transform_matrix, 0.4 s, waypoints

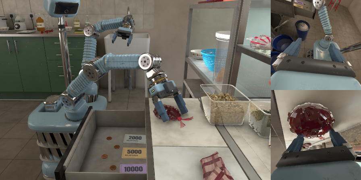R 602 -675 823, 41 -51 -76, 78 62 0, 89. L 338 54 979, -22 -80 -55, -97 16 17, 94. Camera 477 -1375 1186, -3 93 -36, 100 3 0
right matrix: -0.469 0.783 0.408 0.602 0.592 0.622 -0.512 -0.675 -0.655 0.001 -0.756 0.823; gripper: 0.089
left matrix: 0.046 -0.974 -0.223 0.338 -0.573 0.157 -0.804 0.054 0.818 0.165 -0.550 0.979; gripper: 0.094

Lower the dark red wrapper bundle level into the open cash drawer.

right matrix: -0.469 0.783 0.408 0.592 0.592 0.622 -0.513 -0.666 -0.655 0.001 -0.755 0.846; gripper: 0.085
left matrix: 0.045 -0.974 -0.223 0.338 -0.572 0.157 -0.805 0.054 0.819 0.164 -0.550 0.979
